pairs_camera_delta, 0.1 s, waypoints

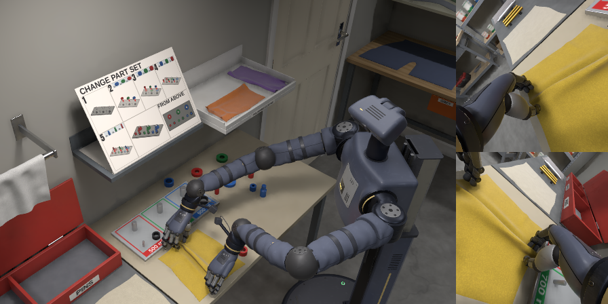R -180 346 1842, -4 78 62, -61 47 -63, 20, tips 18 31 124, 22 68 126, 4 64 125, -12 103 122, -28 101 104. L -33 450 1716, 2 75 66, 72 -47 51, 41, tips 17 -31 125, 21 -87 125, 4 -86 125, -13 -103 121, -28 -102 104. Base. Camera 1431, 4 -79 -62

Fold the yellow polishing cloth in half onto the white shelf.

R: position x=-1 y=+0 z=+1 rotation rx=+0.1 ry=-0.1 rz=+0.1 grip=-1 thumb thumb_x=-1 thumb_y=-1 thumb_z=+0 index index_x=-1 index_y=-2 index_z=+0 middle middle_x=+0 middle_y=+1 middle_z=+0 ring ring_x=+0 ring_y=+0 ring_z=-1 little little_x=+0 little_y=+1 little_z=-1 | L: position x=-1 y=-3 z=-3 rotation rx=-1.6 ry=-1.1 rz=+1.3 grip=+1 thumb thumb_x=+0 thumb_y=+0 thumb_z=+0 middle middle_x=+0 middle_y=-2 middle_z=+1 ring ring_x=+0 ring_y=+0 ring_z=+0 little little_x=+0 little_y=+0 little_z=+0 | base forward=+0 left=+0 turn_left=+0.0
